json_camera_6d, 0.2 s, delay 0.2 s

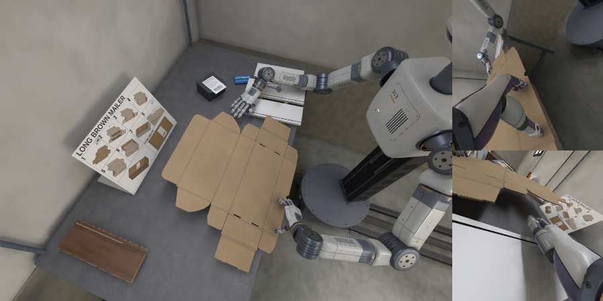R 107 -196 1248, -22 70 68, -61 44 -65, 29, tips 56 104 74, 27 144 97, 5 151 105, -18 145 97, -40 123 85. L 228 278 975, -47 27 84, -36 81 -46, 96, tips 15 12 123, 21 -104 125, 4 -106 125, -13 -107 122, -28 -104 102. Base. Camera 982, 0 -50 -86
{"right": {"position": [0.107, -0.196, 1.248], "rotation": [0.757, 0.563, -0.332, -0.615, 0.441, -0.654], "gripper": 0.029, "thumb": [0.056, 0.104, 0.074], "index": [0.027, 0.144, 0.097], "middle": [0.005, 0.151, 0.105], "ring": [-0.018, 0.145, 0.097], "little": [-0.040, 0.123, 0.085]}, "left": {"position": [0.228, 0.278, 0.975], "rotation": [0.807, 0.518, 0.283, -0.362, 0.813, -0.456], "gripper": 0.096, "thumb": [0.015, 0.012, 0.123], "index": [0.021, -0.104, 0.125], "middle": [0.004, -0.106, 0.125], "ring": [-0.013, -0.107, 0.122], "little": [-0.028, -0.104, 0.102]}, "base": [0.000, 0.000, 0.000]}

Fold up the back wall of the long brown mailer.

{"right": {"position": [0.106, -0.196, 1.248], "rotation": [0.757, 0.563, -0.333, -0.615, 0.442, -0.653], "gripper": 0.028, "thumb": [0.055, 0.104, 0.074], "index": [0.027, 0.144, 0.097], "middle": [0.005, 0.155, 0.101], "ring": [-0.017, 0.144, 0.097], "little": [-0.040, 0.123, 0.085]}, "left": {"position": [0.228, 0.280, 0.980], "rotation": [0.809, 0.521, 0.271, -0.362, 0.806, -0.469], "gripper": 0.096, "thumb": [0.015, 0.012, 0.124], "index": [0.021, -0.106, 0.125], "middle": [0.007, -0.107, 0.126], "ring": [-0.013, -0.107, 0.122], "little": [-0.028, -0.104, 0.102]}, "base": [0.000, 0.000, 0.000]}
